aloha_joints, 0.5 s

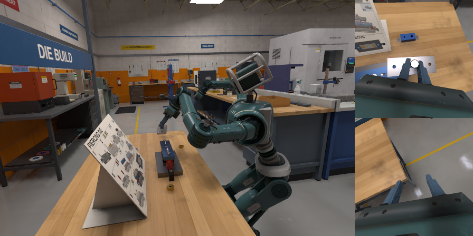R joints -1 119 25 122 -75 59 34, 442 -296 186, 63 11 -77, 18 -98 1, 62. L joints 98 53 -65 115 -106 99 58, 494 233 172, 61 2 -79, 4 -100 0, 19. Torso joints 267. Base. Camera 130 1196 445, 27 -94 -23, -96 -27 -4
[1.714, 0.928, -1.130, 2.003, -1.846, 1.729, 1.018, 0.18, -0.016, 2.069, 0.441, 2.126, -1.305, 1.036, 0.600, 0.56, 0.267, 0.000, 0.000, 0.000]

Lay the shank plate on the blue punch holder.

[1.722, 1.246, -1.022, 2.092, -1.731, 1.771, 0.895, 0.00, -0.014, 2.069, 0.440, 2.127, -1.307, 1.036, 0.601, 0.56, 0.267, 0.000, 0.000, 0.000]
